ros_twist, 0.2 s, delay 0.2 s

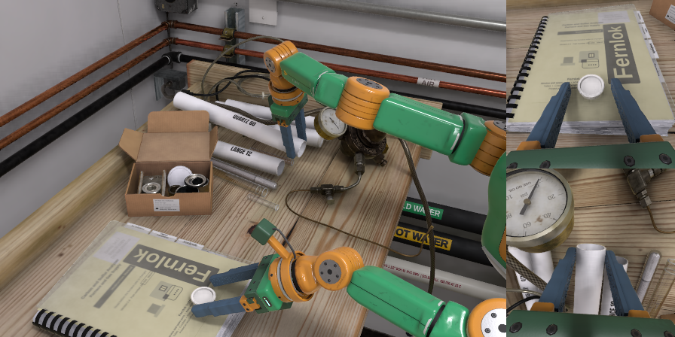R 265 -536 1007, -23 -16 -96, 74 61 -28, 40. L 544 -191 987, 67 -52 -53, -61 -79 1, 56. Camera 653 385 1611, -25 -79 -56, -95 30 0

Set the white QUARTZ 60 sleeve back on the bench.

right_twist: {linear: {x: -0.039, y: -0.038, z: -0.052}, angular: {x: 0.02, y: 0.03, z: 0.14}}
right_gripper: {position: 0.000}
left_twist: {linear: {x: -0.092, y: 0.073, z: 0.109}, angular: {x: 0.02, y: -0.01, z: 0.00}}
left_gripper: {position: 0.062}
